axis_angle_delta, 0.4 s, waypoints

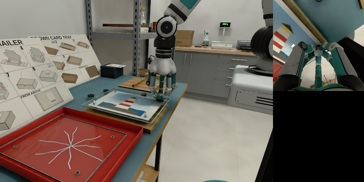R 403 171 67, 0 0 -100, -100 -1 0, 21, tips 0 -19 146, 17 -6 145, 10 14 146, -11 15 146, -17 -6 145. Base. Camera 168 779 315, 46 -82 -34, -87 -50 3

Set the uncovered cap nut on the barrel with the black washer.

position: 0.0 0.0 -0.2; rotation: -0.01 0.01 1.00 6.5; gripper: 0.6; thumb: 0.0 0.7 -0.3; index: -0.8 0.3 -0.4; middle: -0.5 -0.7 -0.5; ring: 0.6 -0.9 -0.5; little: 0.9 0.2 -0.5
base: 0.0 0.0 0.0
